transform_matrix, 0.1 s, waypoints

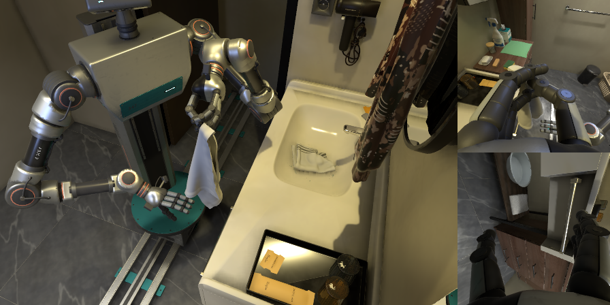R 405 -118 739, 72 44 -53, 45 28 85, 126, tips 0 -76 145, 23 74 147, 0 74 147, -23 74 146. L 511 -54 1233, 58 -74 -34, -78 -62 0, 0, tips 0 -2 139, 23 12 139, 0 -14 151, -23 10 140. Camera 1030 -380 1793, -52 42 -74, 64 77 -1
right matrix: -0.527 0.451 0.720 0.405 0.850 0.284 0.444 -0.118 -0.005 0.846 -0.533 0.739; gripper: 0.126; thumb: 0.000 -0.076 0.145; index: 0.023 0.074 0.147; middle: 0.000 0.074 0.147; ring: -0.023 0.074 0.146
left matrix: 0.210 -0.784 0.584 0.511 -0.269 -0.620 -0.737 -0.054 0.940 -0.003 -0.341 1.233; gripper: 0.000; thumb: 0.000 -0.002 0.139; index: 0.023 0.012 0.139; middle: 0.000 -0.014 0.151; ring: -0.023 0.010 0.140

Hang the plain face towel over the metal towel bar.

right matrix: -0.527 0.451 0.720 0.405 0.850 0.284 0.444 -0.119 -0.005 0.846 -0.533 0.739; thumb: 0.000 -0.074 0.146; index: 0.023 0.074 0.146; middle: 0.000 0.074 0.146; ring: -0.023 0.074 0.147
left matrix: 0.209 -0.785 0.583 0.511 -0.269 -0.620 -0.737 -0.055 0.940 -0.003 -0.341 1.233; gripper: 0.001; thumb: 0.000 -0.015 0.130; middle: 0.000 0.014 0.138; ring: -0.023 0.009 0.139
